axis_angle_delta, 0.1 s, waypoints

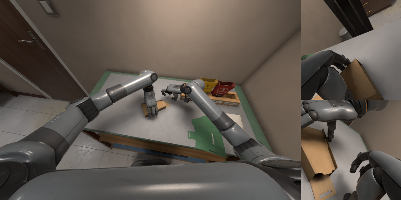R 566 -154 54, 11 14 -98, 57 80 18, 28, tips 17 16 108, 27 77 109, 6 43 75, -13 40 67. L 483 -7 38, 4 2 -100, 95 30 4, 96, tips 17 15 121, 29 -106 123, 6 -106 124, -18 -107 121. Base. Camera 123 -3 631, 59 -2 -81, -4 -100 0

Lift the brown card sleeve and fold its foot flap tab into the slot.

right position: 0.0 0.1 0.0; gripper: 2.9; thumb: 0.0 0.0 0.0; index: 0.0 0.0 0.0; middle: 0.0 0.0 0.0; ring: 0.0 0.0 0.0
left position: 0.0 0.0 0.0; thumb: 0.0 -0.6 0.2; index: 0.0 0.3 0.1; middle: 0.0 0.6 0.0; ring: 0.1 0.7 0.0
base: 0.0 0.0 0.0
